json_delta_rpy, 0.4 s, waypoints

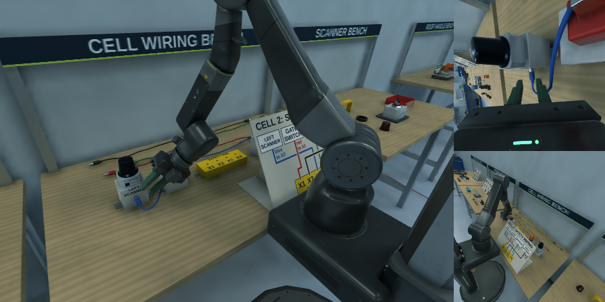R 448 348 82, 30 67 -68, -1 -71 -71, 27. Base. Camera -154 504 553, 70 -51 -51, -59 -81 2

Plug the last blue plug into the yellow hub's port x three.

{"arm": {"position": {"x": 3.2, "y": -64.0, "z": 70.0}, "rotation": {"roll": -3.7, "pitch": 2.3, "yaw": -6.0}, "grip": 0.29}, "base": {"forward": -0.2, "left": 0.1, "turn_left": 0.0}}
